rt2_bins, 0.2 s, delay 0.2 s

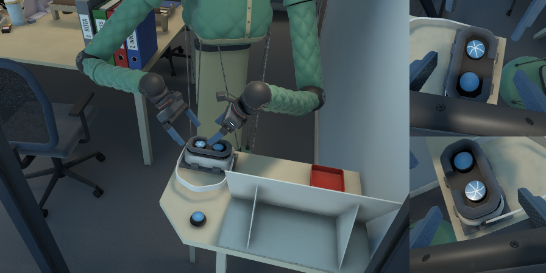R 554 -234 123, 37 57 -74, 84 -54 0, 110. L 589 -147 149, -23 -57 -79, -93 37 0, 110. Camera 1489 -295 855, -77 10 -63, 12 99 0

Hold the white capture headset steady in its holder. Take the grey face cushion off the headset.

0 129 130 112 130 127 144 0 128 125 108 128 128 128 0
